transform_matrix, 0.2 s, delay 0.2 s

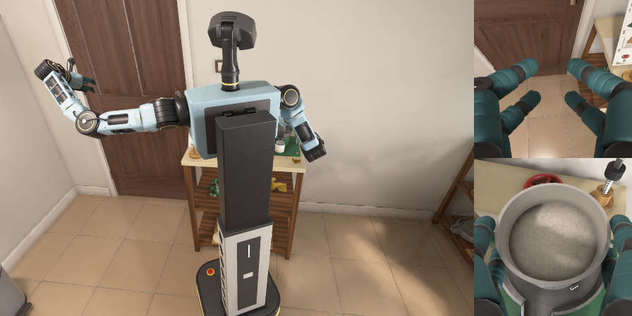R 481 -462 154, 81 -15 -57, -18 -98 0, 106, tips 19 -61 133, 19 61 133, -19 57 135, -19 -58 135. L 551 535 475, 70 -44 -56, -53 -85 1, 25, tips 19 20 131, 19 -21 131, -19 -21 131, -19 20 131. Base. Camera -848 289 907, 78 -27 -56, -33 -94 0
right matrix: 0.561 -0.184 0.807 0.481 -0.104 -0.983 -0.151 -0.462 0.821 0.001 -0.571 0.154; gripper: 0.106; thumb: 0.019 -0.061 0.133; index: 0.019 0.061 0.133; middle: -0.019 0.057 0.135; ring: -0.019 -0.058 0.135
left matrix: 0.478 -0.529 0.701 0.551 -0.293 -0.849 -0.440 0.535 0.828 0.005 -0.561 0.475; gripper: 0.025; thumb: 0.019 0.020 0.131; index: 0.019 -0.021 0.131; middle: -0.019 -0.021 0.131; ring: -0.019 0.020 0.131
base: 0.000 0.000 0.000

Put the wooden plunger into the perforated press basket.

right matrix: 0.566 -0.145 0.812 0.444 -0.082 -0.989 -0.120 -0.440 0.820 0.002 -0.572 0.201; gripper: 0.103; thumb: 0.019 -0.057 0.131; index: 0.019 0.057 0.131; middle: -0.019 0.057 0.131; ring: -0.019 -0.057 0.131
left matrix: 0.478 -0.529 0.701 0.550 -0.293 -0.849 -0.440 0.535 0.828 0.005 -0.561 0.475; gripper: 0.024; thumb: 0.019 0.021 0.131; ring: -0.019 0.021 0.131
